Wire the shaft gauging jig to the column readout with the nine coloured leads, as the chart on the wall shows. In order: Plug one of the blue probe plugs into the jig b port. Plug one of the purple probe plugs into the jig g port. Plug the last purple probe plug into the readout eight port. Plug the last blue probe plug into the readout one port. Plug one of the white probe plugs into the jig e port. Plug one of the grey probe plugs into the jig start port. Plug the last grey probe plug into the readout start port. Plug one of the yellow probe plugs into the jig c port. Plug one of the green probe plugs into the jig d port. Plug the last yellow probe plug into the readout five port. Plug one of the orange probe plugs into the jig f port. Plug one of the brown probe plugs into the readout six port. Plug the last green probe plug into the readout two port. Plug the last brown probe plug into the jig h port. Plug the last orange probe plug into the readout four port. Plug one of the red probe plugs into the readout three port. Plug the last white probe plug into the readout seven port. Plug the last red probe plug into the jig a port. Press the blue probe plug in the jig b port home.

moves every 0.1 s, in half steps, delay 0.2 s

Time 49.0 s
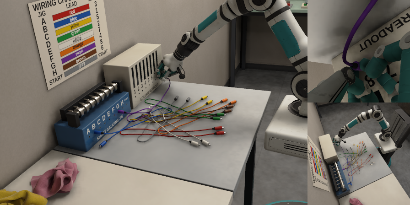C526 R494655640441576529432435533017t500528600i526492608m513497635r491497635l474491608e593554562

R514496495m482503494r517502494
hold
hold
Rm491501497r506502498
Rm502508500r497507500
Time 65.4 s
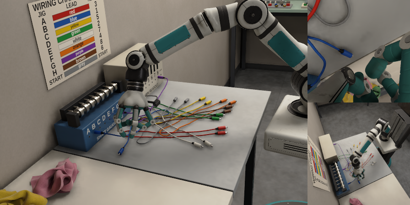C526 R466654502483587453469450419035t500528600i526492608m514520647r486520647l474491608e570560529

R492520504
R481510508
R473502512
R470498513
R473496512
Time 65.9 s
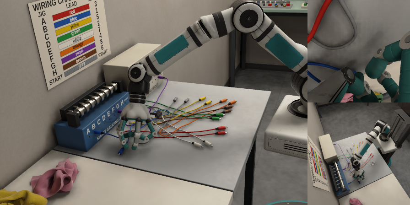C526 R464663502483587453469450419035t500528600i526492608m514520647r486520647l474491608e566564530

R477498510
R487498507
hold
hold
hold
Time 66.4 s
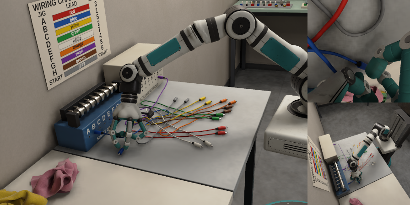C526 R457663505483587453469450419035t500528600i526492608m514520647r486520647l474491608e562568530

R499498502499492502500
R496500502499486502500
R499510502500490500500
R500516500
hold
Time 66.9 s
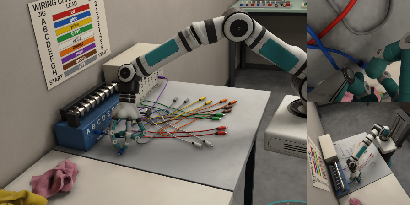C526 R456664505485586452475450417035t500528600i526492608m514520647r486520647l474491608e560571531

R503502500
hold
hold
Rm495493500r505494500
Rm492489496r508489495
Rm490486492r510486491
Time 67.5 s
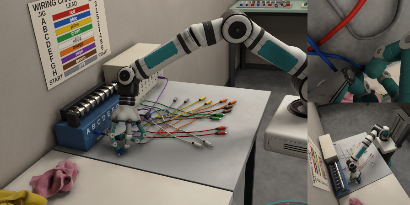C526 R456665505486586452475450417034t500528600i526492608m514519647r486519647l474491608e560571531

Rm490487491r510487491
Rm488489490r512489490
Rm484492490r516492490
Rm482494489r518495489
Rm482494489r518496490
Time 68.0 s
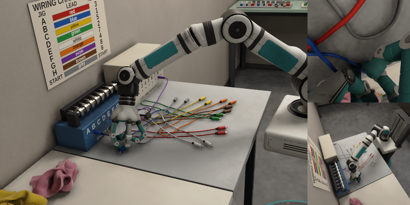C526 R456665505486586452475450417019t500528600i526492608m511506642r489505641l474491608e560571531

hold
hold
R504474505500502500500
R506448512500506500500
R513426525500518503500
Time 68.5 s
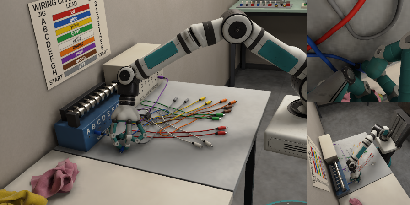C526 R456664505485586452474450417018t500528600i526492608m511505641r489505641l474491608e560571531

R521420539500532500500
R525422549500542500500
R526436558500546500500
R530446563500548500500
R529456567500548500500
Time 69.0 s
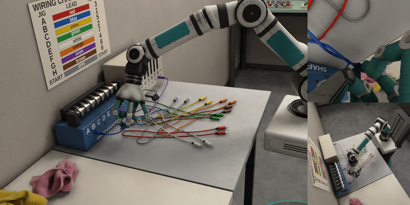C526 R460646514473586457454450427018t500528600i526492608m511504641r489505641l474491608e571559533

R529464570500548500500
R531472571500548500500
R530478573500550500500
R529484575500550500500
R529492575500550500500
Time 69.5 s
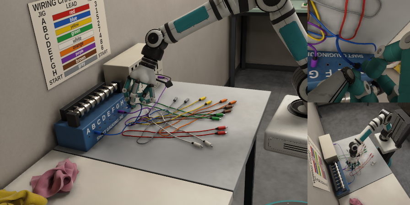C526 R468636536455586475425449459018t500528600i526492608m511504641r489505641l474491608e591547535

R526498575503550500500
R526504575503550500500
R524512574500550500500
R521520574500550500500
R519526575502548501500
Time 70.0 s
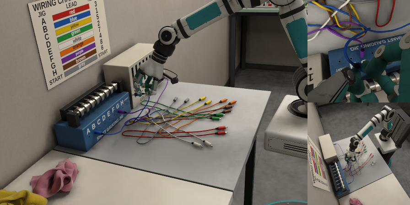C526 R475637557449586498414449498018t500528600i526492608m511504641r489505641l474491608e598544535

R515534572503548500500
R512542570501548498500
R504548564500540500500
R496548555502530501500
R491540538502516501500
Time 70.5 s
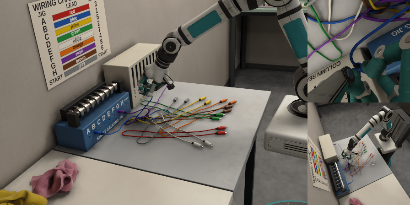C526 R478646575453586519420449531018t500528600i526492608m511505641r489505641l474491608e595545537

R489528524
R493512512500502500500
hold
R503498500
hold
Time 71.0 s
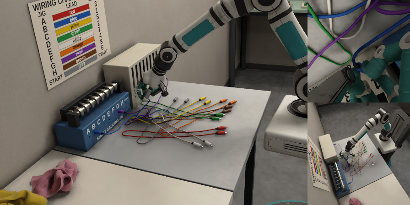C526 R475654582455586524424449540018t500528600i526492608m511504641r489504640l474491608e588549541

hold
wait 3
R500500503502486507500
R499500504503472512500
R500498507503476510500
R497498508
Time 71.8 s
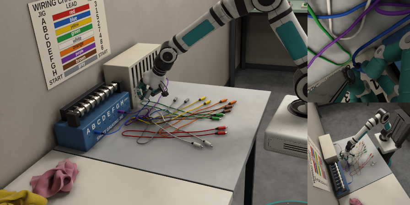C526 R475655582452585523423447536018t500528600i526492608m511504641r489504640l474491608e588549541

R496498505
R496496505
R496496505
R495498504
R494498505497502508500
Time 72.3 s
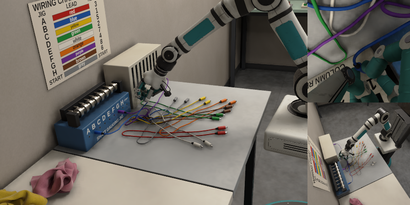C526 R473655584447583518422444527018t500528600i526492608m511504641r489504640l474491608e588550542

R491496508491506516500
R491494508487506517500
R491496508488502516500
R490496510488500516500
R490496510496500512500
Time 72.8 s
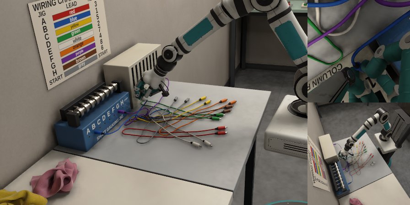C526 R471655584440579514428439534017t500528600i526492608m511502639r489500638l474491608e588550544

R492496507508502503500
R492496504514502498500
R492496504515500497500
R494494505516500495500
R494494505516500495500
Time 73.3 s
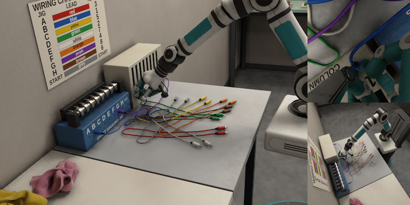C526 R469655585437576517431436533017t500528600i526492608m511499637r490497636l474491608e587550544

R492496504517500498500
R492496504515500497500
R492496504516500495500
R492496504518500496500
R489494504521500496500
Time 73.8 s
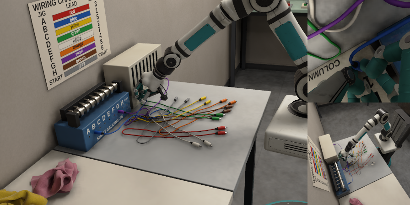C526 R469655585441576526428435524017t500528600i526492608m512498637r490496636l474491608e586550542

R490494507511500499500
R490496507494500505500
R491496508483500509500
R490496510483500509500
R491496508486498509500
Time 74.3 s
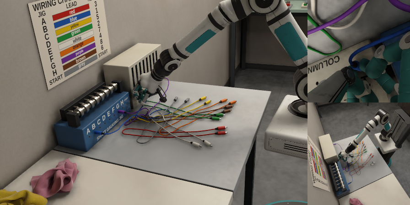C526 R468655585442575533426435519018t500528600i526492608m511497636r490495635l474491608e585551541

R494496508490498507500
R492496507494500505500
R499498502
R514498495
R520498493
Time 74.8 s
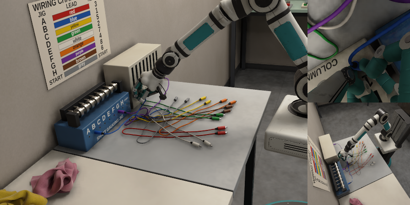C526 R468654586438575524430434526018t500528600i526492608m511496635r490495634l474491608e586551543

hold
hold
R506496499
hold
Rm504507500r496507500
hold
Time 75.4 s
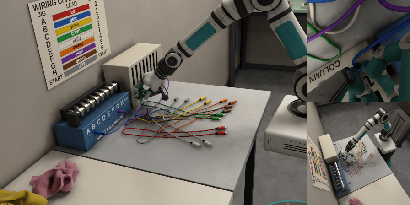C526 R470655585438574524430433527017t500528600i526492608m511503640r489502639l474491608e588549542

Rm504507500r497508500
Rm504507499r496507500
Rm505512504r495512505
Rm502510506r498510506
Rm498504504r502505504
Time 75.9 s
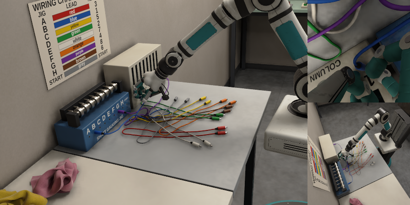C526 R470654585437574524431433527029t500528600i526492608m516513640r484512640l474491608e588549542

Rm498501503r505505503
Rm498500502r508507503
Rr508509503
Rm500501501r506511503
Rr500513505
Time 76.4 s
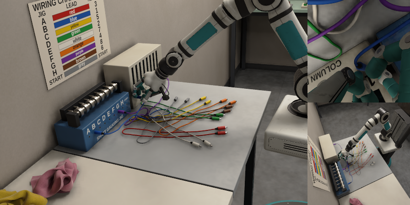C526 R471654585437574524431433527032t500528600i526492608m515519646r488516644l474491608e588549542

Rr493515505
R504488495500496497500r489513505
R517470488499492492500r487509503
R529460482497486488500r486505501
R538466476497476485500r490498498
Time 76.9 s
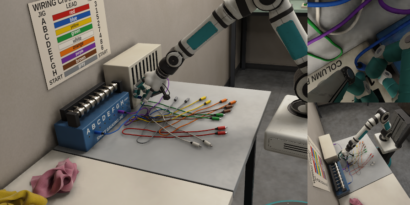C526 R472652584439576522428435525039t500528600i526492608m515520646r483525649l474491608e591548541

R542474472497468485500m499500500r502494498
R544478468497462485500r508494498
R550480460498452483500r510496499
R555484451499444482500
R557488445501442483500
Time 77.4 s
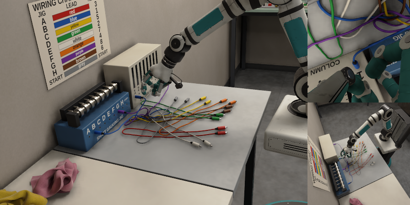C526 R483646574447585502415447502037t500528600i526492608m515520646r482521647l474491608e600544539

R555492444502440484500r502499500
R551492443504440485500
R549496442505440486500
R548498441506438489500
R545500441504438491500
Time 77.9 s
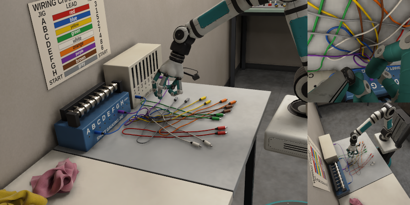C526 R498644558465591480421459453035t500528600i526492608m515520646r486520646l474491608e605542537

R541500440503438492500
R537502438504438495500
R535504438504438498500
R532504439501438498500
R529506439500436497500
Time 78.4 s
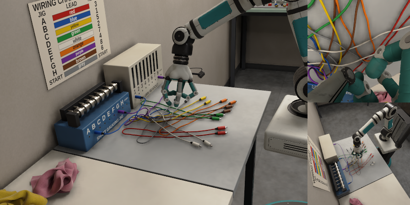C526 R508645541485594470459466415035t500528600i526492608m515520646r486519646l474491608e606542534

R526508439498436499500
R522510439497438500500
R519512439494438501500
R516514439493438500500
R512516441491438496500
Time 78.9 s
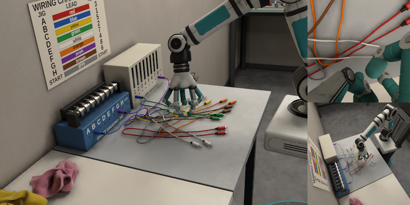C526 R515648524505594465514465407035t500528600i526492608m515520646r486519646l474491608e601543532

R508518443489438494500
R503524447489440494500
R500530454489446494500
R498534463489458491500
R497536478490478493500
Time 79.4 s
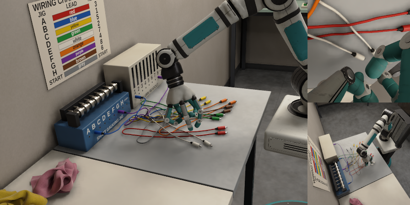C526 R517654509530590467559456432035t500528600i526492608m515520646r486519646l474491608e587549528

R497532490494494495500
R502516497
R503504500
hold
hold
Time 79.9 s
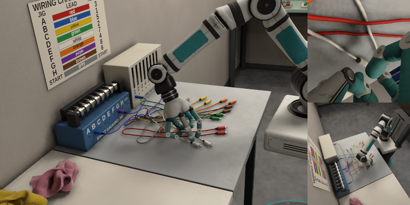C526 R516661506537586466563450441035t500528600i526492608m515520646r486519646l474491608e580553528

R499506502500502500500
R497514500
R500518500
R503518500
R504512501
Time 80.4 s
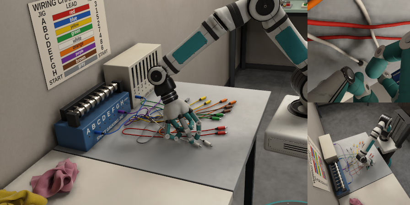C526 R515664506537586466563450440035t500528600i526492608m515520646r486519646l474491608e578554528

R502502501
hold
hold
Rm495494500r505493500
Rm492489496r508489495
Rm490487491r510487491
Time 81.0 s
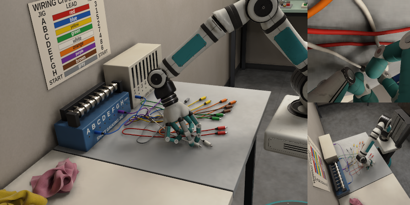C526 R515665506537586466563450440034t500528600i526492608m514519646r486519647l474491608e577555528

Rm490487491r510487491
Rm488489490r512489490
Rm485492490r515492490
Rm482495490r518495490
Rm482497491r518497491
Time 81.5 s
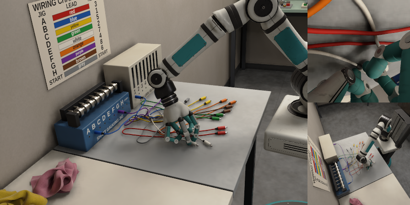C526 R515665506537586466563450440019t500528600i526492608m511506641r489505641l474491608e577555528

hold
hold
hold
hold
R503500500
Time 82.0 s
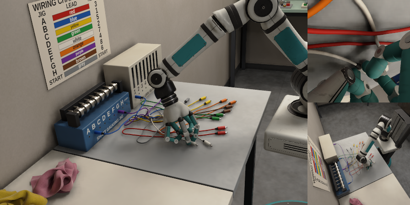C526 R515665506537586466563450440019t500528600i526492608m511505641r489504641l474491608e577555528

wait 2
R509492492499504502500
R516484482497510500500
R523480473497514498500
R528480466496516495500
R531480463495518496500
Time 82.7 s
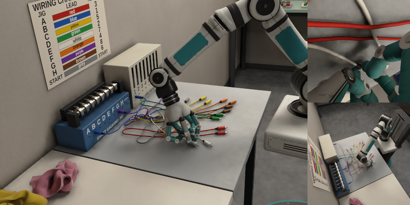C526 R517663503535586463560449438018t500528600i526492608m511506641r489504640l474491608e581552527

R531482463495520496500
R531484463495520496500
R530482465495518496500
R517466481499514502500
R501450498503512502500
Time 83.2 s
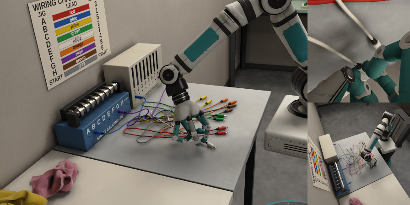C526 R525659492531583454546445431018t500528600i526492608m511505641r489504640l474491608e590547526

R486438515506524502500
R477438523508540503500
R473444529509550504500
R470452530508552503500
R464460530507552500500
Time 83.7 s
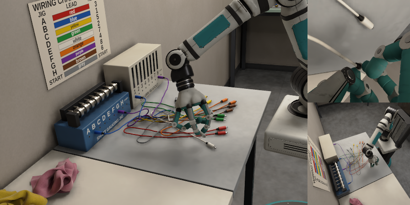C526 R521645494516586452528449419018t500528600i526492608m511506641r489504640l474491608e602542527

R461468531507554500500
R460474532507554500500
R460478532506554499500
R459480531506554499500
R457486530504554501500
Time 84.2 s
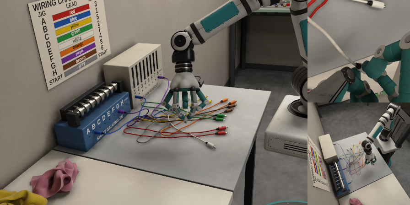C526 R510636503492589456484455412018t500528600i526492608m511506641r489504640l474491608e609541528

R455490529503554500500
R454492530503554500500
R451496531503554500500
R453500529500554500500
R451502528500554500500
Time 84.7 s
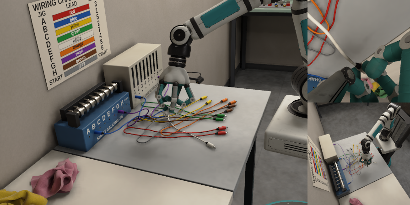C526 R497634511474591468442458430018t500528600i526492608m511506641r489504640l474491608e608541528

R451504528500554503500
R449510527500554503500
R449512527500554503500
R447516527499554504500
R447520527499554504500
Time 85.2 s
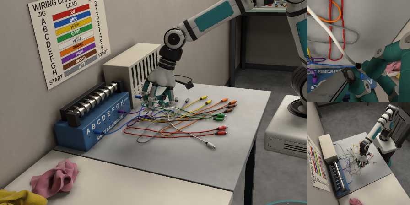C526 R482636519461591485415458467018t500528600i526492608m511506641r489504640l474491608e601543528

R445524526501552506500
R446528524501552508500
R445534526501552508500
R445538526501550508500
R446542524502540507500
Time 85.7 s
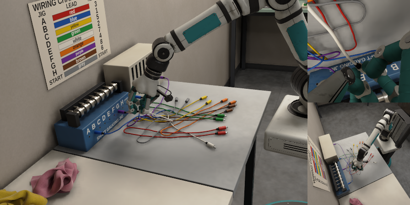C526 R466643527454589506412454511018t500528600i526492608m511506641r489504640l474491608e587549526

R452542524502530507500
R463536519502516507500
R476524515
R490510510
R499502504500500503500
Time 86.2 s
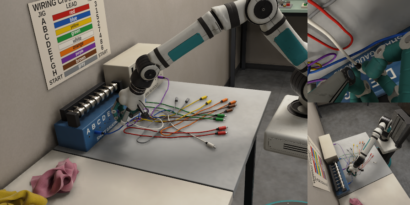C526 R453654533453586520421449534018t500528600i526492608m511506641r489504640l474491608e574557525

R503498500
hold
hold
hold
R499498504502492501500
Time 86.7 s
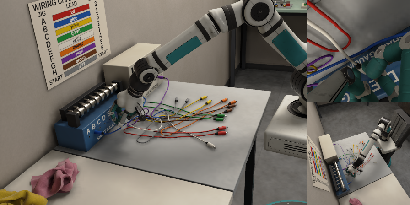C526 R452655534452586520421448534018t500528600i526492608m511506641r489504640l474491608e574557525

R497498508503486502500
R496498509500490503500
R496496505
R495498504
R494498505
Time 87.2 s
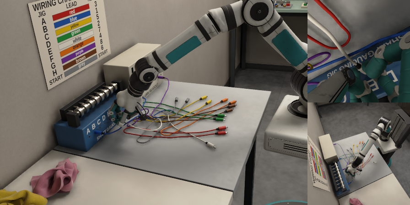C526 R450655535450585518420447528018t500528600i526492608m511506641r489504640l474491608e574557527

R492496507494504508500
R491494508488506519500
R487494510485506523500
R486496512486502525500
R487496507503500512500
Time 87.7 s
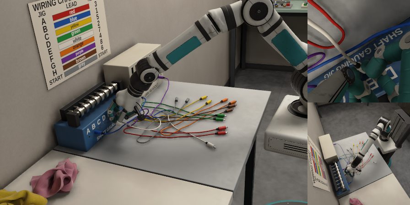C526 R448655536444581515425442533017t500528600i526492608m512503639r490501638l474491608e574557527

R489496504524500498500
R489496501534502491500
R489494504534502491500
R488494506530500493500
R490494507524500495500
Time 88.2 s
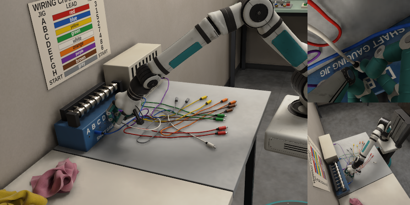C526 R446655537443577528426437523017t500528600i526492608m512499637r490496635l474491608e572559525

R490494507503500502500
R492496507486500509500
R493496510479500511500
R491496508480500513500
R491496508488500509500
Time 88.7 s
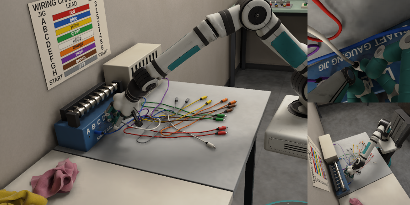C526 R445655538441576528427435523018t500528600i526492608m512498636r490496635l474491608e572559525

R494496505495500504500m481506497r517507498
R506498499
R518498493
R516498495
hold
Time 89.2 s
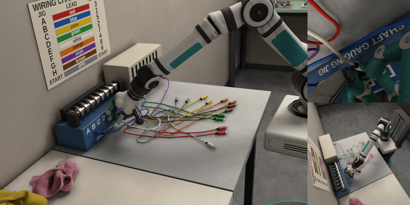C526 R447655537439576524429434527017t500528600i526492608m512502639r490500638l474491608e574557526

R506496499
hold
Rm499504499r501505500
Rm504507500r497507500
Rm503507500r497508500
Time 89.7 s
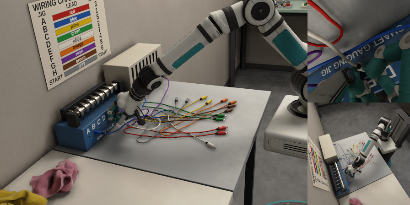C526 R447655537439576524429434527018t500528600i526492608m512505641r489503640l474491608e575557526

Rm503507500r497508500
Rm504509501r496510502
Rm503509504r496511505
Rm500506504r499507505
Rm498502503r501503503
